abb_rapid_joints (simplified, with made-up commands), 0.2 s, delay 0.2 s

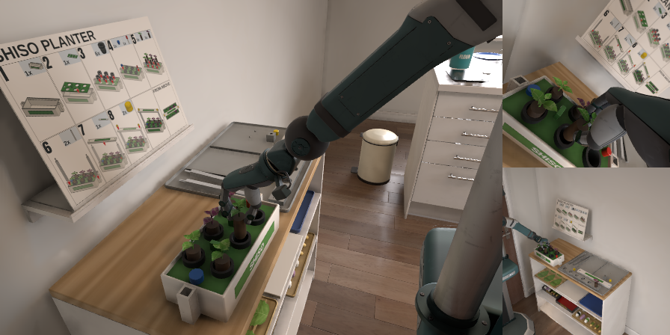R joints -90 21 117 0 0, 44 554 999, 0 9 -100, 0 100 9, 20, tips 15 29 125, 21 65 126, 4 63 125. Torso joints 649. Base. Camera -436 284 1438, 77 38 -51, 42 -90 -4
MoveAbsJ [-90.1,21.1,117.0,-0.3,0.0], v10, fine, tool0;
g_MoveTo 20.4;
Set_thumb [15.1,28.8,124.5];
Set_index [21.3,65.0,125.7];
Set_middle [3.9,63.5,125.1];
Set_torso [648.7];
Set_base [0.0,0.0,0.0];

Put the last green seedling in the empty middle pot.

MoveAbsJ [-90.1,24.0,117.9,-4.1,-0.1], v100, fine, tool0;
g_MoveTo 5.4;
Set_thumb [16.0,33.2,123.5];
Set_index [21.1,61.7,124.9];
Set_middle [4.0,61.8,124.4];
